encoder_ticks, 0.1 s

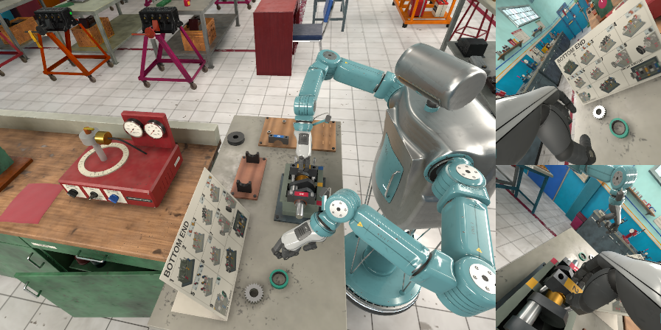R joints 114 25 -100 101 110 -48 -10, 452 22 181, 0 0 -100, 15 99 0, 15, tips 15 31 124, 24 61 125, 6 61 125. L joints 104 74 -82 114 66 -82 58, 508 384 202, 0 0 -100, -95 -31 0, 31, tips 16 -15 108, 16 -79 109, 6 -44 74. Torso joints 287. Base. Camera 561 781 938, 9 -71 -70, -100 -6 -7
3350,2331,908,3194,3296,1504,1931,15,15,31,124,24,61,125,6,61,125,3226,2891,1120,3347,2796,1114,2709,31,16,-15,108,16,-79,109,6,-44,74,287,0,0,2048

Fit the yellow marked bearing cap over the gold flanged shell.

3346,2331,905,3199,3289,1510,1936,0,16,46,120,23,53,123,6,54,122,3226,2891,1120,3347,2796,1114,2709,31,16,-15,108,16,-79,109,6,-44,74,287,0,0,2048
